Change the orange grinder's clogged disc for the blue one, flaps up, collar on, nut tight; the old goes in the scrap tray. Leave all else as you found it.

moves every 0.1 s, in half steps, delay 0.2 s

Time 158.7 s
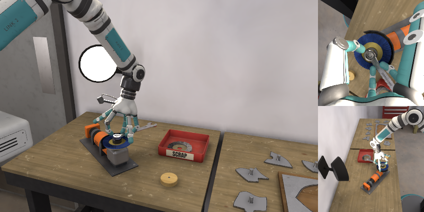C521 R460621477474594476565535568055t500465638i613463629m514533638r485531638l387463629e430488440

Rt500498501m498503500r504506500
Rm499503500r503505500
Rm500502500r502504500
Rr501503500
Rm501500500r500502500
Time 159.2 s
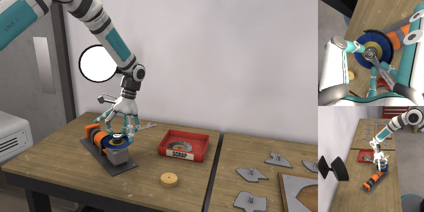C521 R460621478475594476565535568059t500463638i613463629m515534638r485535638l387463629e430488440

Rm502500500r499501500
Rm502499501r499500501
Rm504497501r498499501
Rm504496500r498498500
Rr496496500
Rr496495500
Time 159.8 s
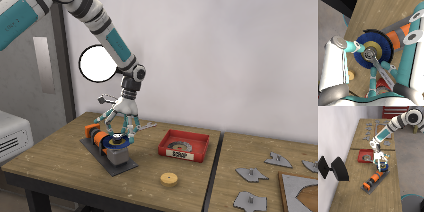C521 R460621478475594476565535568061t500463639i613463629m518533639r483536639l387463629e430488440

Rm501499500r497496500
hold
hold
R501478497
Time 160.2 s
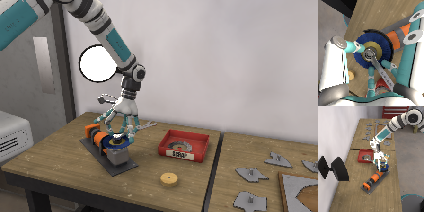C521 R460621478475594476565535568059t500463639i613463629m521530638r478531639l387463629e430488440

R502460499500496500500t500502498m499498498r501499498
R510472508508478502500t500505494m497496494r503496494
R518494520516458506500t500505495m499499499r501499499
R529506529520438509500t500506498i499500501m497496499r503496499l502500501
